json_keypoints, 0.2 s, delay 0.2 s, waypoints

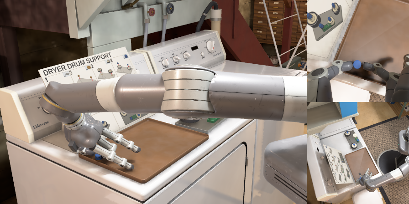R 552 478 19, 35 -40 -85, -71 -70 3, 27, tips 0 -26 158, 30 124 157, 0 24 160, -30 124 157. Camera -501 694 579, 88 -34 -35, -37 -93 -3
{"arm": {"points": [509.3, 526.1, 120.1, 568.1, 494.4, 17.7, 534.9, 461.9, 19.3], "thumb": [0.0, -26.0, 158.1], "index": [30.3, 124.5, 156.8], "middle": [0.0, 23.8, 159.9], "ring": [-30.3, 124.4, 156.9]}}

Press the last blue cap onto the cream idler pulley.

{"arm": {"points": [509.6, 526.0, 120.4, 565.3, 491.4, 18.1, 538.6, 465.2, 19.3], "thumb": [0.0, -21.0, 158.1], "index": [30.3, 124.1, 157.8], "middle": [0.0, 18.8, 159.9], "ring": [-30.3, 124.0, 157.2]}}
